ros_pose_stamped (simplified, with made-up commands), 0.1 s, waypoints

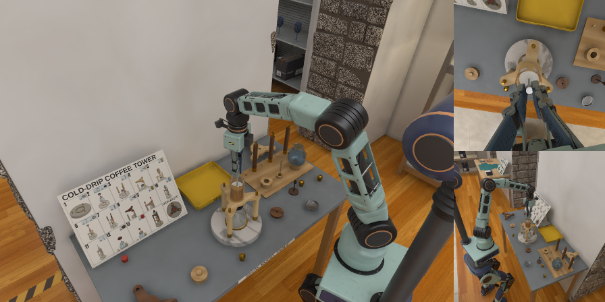R 492 -35 1068, -1 0 -100, 10 -99 0, 12. Base. Camera 62 721 1846, 42 -66 -62, -85 -53 -1
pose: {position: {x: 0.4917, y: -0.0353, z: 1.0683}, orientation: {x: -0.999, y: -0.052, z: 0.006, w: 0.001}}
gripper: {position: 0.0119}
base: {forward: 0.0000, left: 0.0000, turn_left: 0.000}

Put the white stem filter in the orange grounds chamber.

pose: {position: {x: 0.4914, y: -0.0350, z: 1.0533}, orientation: {x: -0.999, y: -0.052, z: 0.005, w: 0.001}}
gripper: {position: 0.0000}
base: {forward: 0.0001, left: 0.0000, turn_left: 0.000}
